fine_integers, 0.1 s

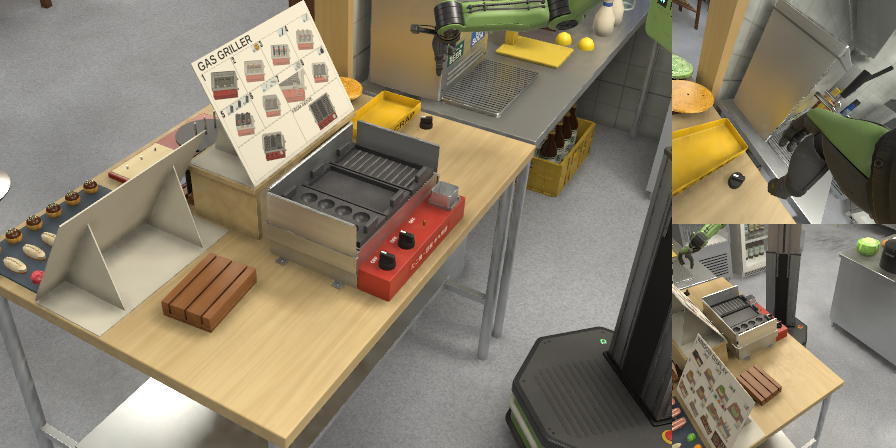R 370 -555 1032, -5 -11 -99, -38 -92 12, 52, tips 15 13 124, 24 80 125, 6 80 126, -10 40 66. Base. Camera 1122 1336 2008, -19 -78 -60, -97 24 0
36970,-55535,103243,29683,-5910,-365,5178,1485,1319,12448,2400,7972,12533,632,8023,12550,-995,4035,6565,0,0,0

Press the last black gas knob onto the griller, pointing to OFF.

37113,-56423,101076,30145,-3518,-689,5182,1467,1300,12446,2399,7991,12535,629,8034,12550,-993,4035,6512,3,0,-5
